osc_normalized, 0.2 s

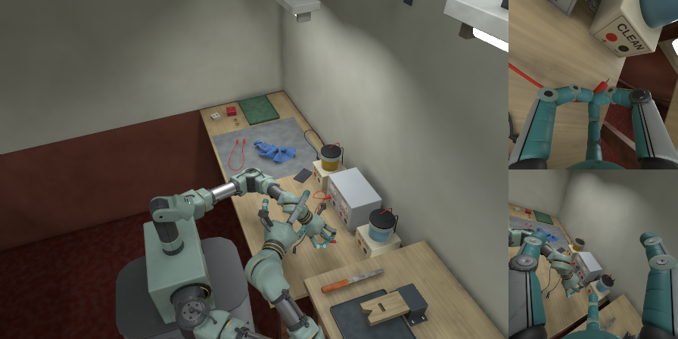R 395 -87 484, 61 79 -7, 79 -61 -1, 142, tips 0 -82 147, 71 41 147, -71 41 147. L 595 31 88, 52 -30 -80, 70 -39 60, 2, tips 0 7 130, 9 -3 133, -9 -3 133. Base. Camera 149 -752 1285, 16 73 -67, 96 -28 -8

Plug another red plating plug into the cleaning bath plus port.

[0.000, -0.002, 0.000, 0.000, 0.000, 0.000, -1.00, 0.000, 0.000, 0.000, 0.000, 0.000, 0.000, 0.000, 0.000, 0.000, 0.031, -0.060, -0.017, -0.009, -0.025, 0.351, 1.00, 0.000, 0.000, 0.000, -0.006, 0.007, 0.001, 0.007, 0.006, -0.006, 0.000, 0.000, 0.000]
